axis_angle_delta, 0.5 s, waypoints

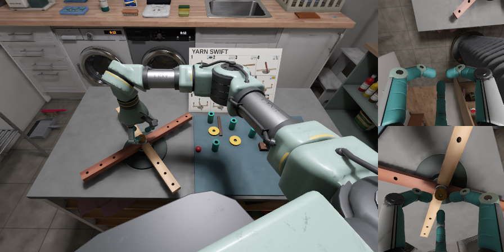R 533 -28 107, 0 0 -100, -2 100 0, 38, tips 0 -27 132, 23 13 133, -24 13 132. L 382 320 294, 0 0 -100, 3 -100 0, 22, tips 0 19 133, 17 -10 133, -16 -10 133. Base. Head -24 50. Camera 98 -29 629, 59 -26 -77, -40 -92 0

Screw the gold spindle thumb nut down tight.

right position: 0.5 0.3 -0.5; rotation: 0.01 0.00 1.00 36.4; gripper: 3.6; thumb: 0.0 0.1 0.0; index: 0.0 0.0 0.0; middle: 0.1 0.0 0.0
left position: 0.0 0.0 0.0; gripper: 2.2; thumb: 0.0 0.1 0.0; index: 0.0 0.0 0.0; middle: 0.0 -0.1 0.0
base: 0.0 0.0 0.0
